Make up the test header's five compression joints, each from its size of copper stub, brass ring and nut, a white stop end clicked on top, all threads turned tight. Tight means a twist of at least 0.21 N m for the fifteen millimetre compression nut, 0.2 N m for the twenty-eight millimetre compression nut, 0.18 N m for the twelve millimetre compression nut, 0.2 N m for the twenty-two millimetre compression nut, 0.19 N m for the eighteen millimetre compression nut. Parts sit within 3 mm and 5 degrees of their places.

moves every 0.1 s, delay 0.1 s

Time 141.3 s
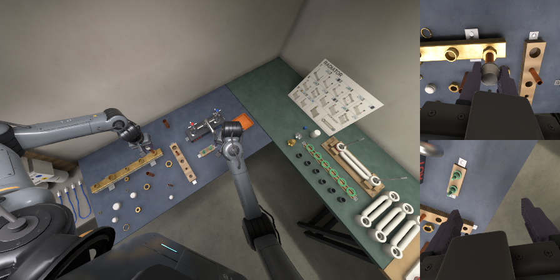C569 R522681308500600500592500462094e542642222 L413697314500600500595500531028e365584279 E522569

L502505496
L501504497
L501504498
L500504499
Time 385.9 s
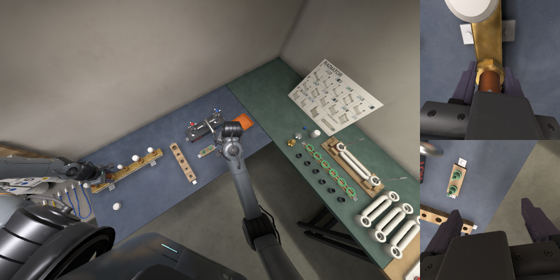C569 R520682307500600500593500462094e541643220 L354720274500600500474500597040e353576261 E522569

L500500500500501500500
hold
L500500500500500500512
hold
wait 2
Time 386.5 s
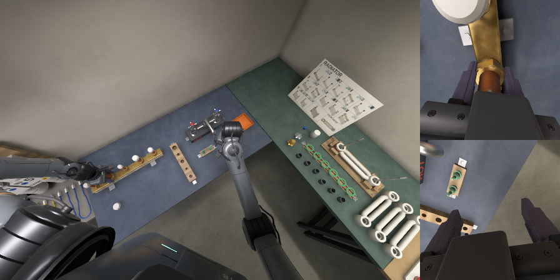C569 R520682307500600500593500462094e541643220 L354720274500600500476500597040e353576261 E522569

hold
hold
L500500500500497500500
L500500500500484500500
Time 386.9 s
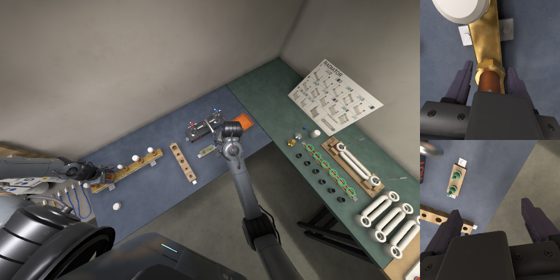C569 R520682307500600500593500462094e541643220 L354720274500600500476500597052e353576261 E522569

L500500500500468500500
L500500500500455500500
L500500500500447500500
L500500500500445500500
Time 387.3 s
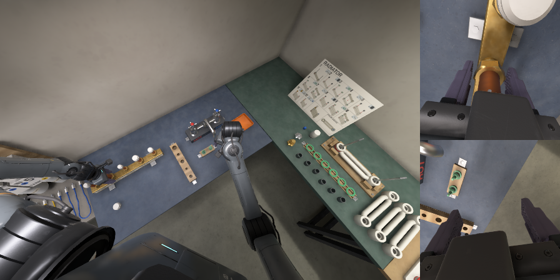C569 R520682307500600500593500462094e541643220 L354720274500600500437500578052e353576261 E522569

L500500500500444500500
L500500500500444500500
L500500500500444500500
L500500500500444500500
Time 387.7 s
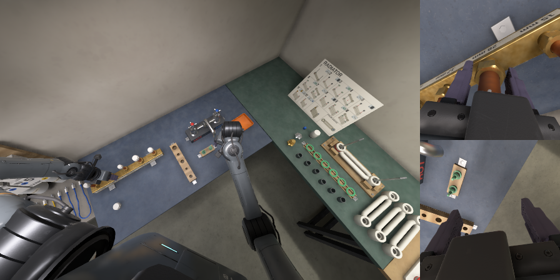C569 R520682307500600500593500462094e541643220 L354721274500600500400500504052e353576261 E522569

L500500500500444500500
L500500500500444500500
L500500500500444500500
L500500500500444500500
